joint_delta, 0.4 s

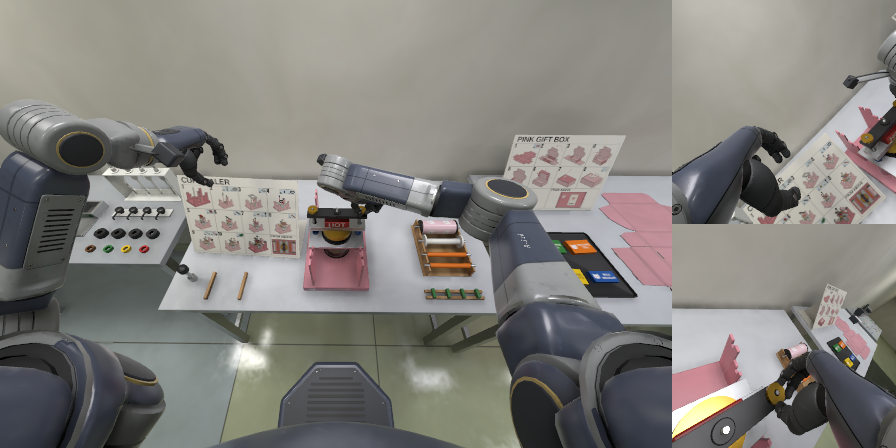R joints 9 78 -91 73 46 -103 120, 562 -82 992, 3 2 -100, 54 -84 0, 11, tips 11 34 122, 23 65 125, 5 55 121, -11 43 56, -22 42 51. L joints 66 70 -52 112 66 -82 15, 502 269 1194, 25 -7 -97, -93 25 -26, 42, tips 16 -18 124, 24 -75 125, 6 -76 125, -10 -40 66, -21 -39 60. Torso joints 656. Base. Head 0 52. Camera 106 0 1510, 61 0 -79, 0 -100 0

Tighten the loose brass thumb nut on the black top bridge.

R497499500495498499499489t517527488i498481493m500499499r500500500l501499500 L499500499498499501499501t500500500i500500500m500500500r500500500l500500500 B500500500 E499500
